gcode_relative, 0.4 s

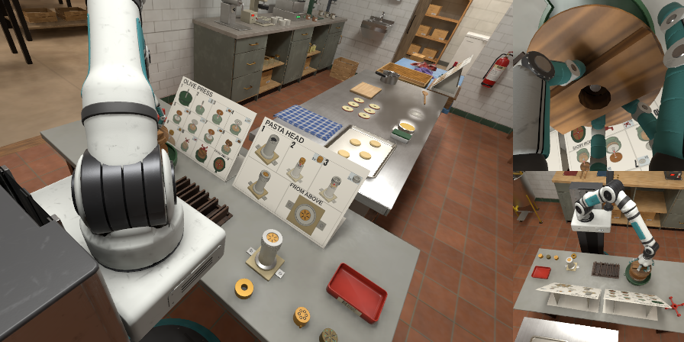R 417 478 190, 0 0 -100, 100 -3 0, 51, tips 0 -36 146, 89 -29 145, 19 26 146, -19 26 146, -89 -29 145. Base. Camera -87 -278 739, 68 37 -63, 57 -81 14

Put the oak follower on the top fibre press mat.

G91 G1 X-0.6 Y0.0 Z-38.2 A0.0 B0.0 C0.0 S35.8
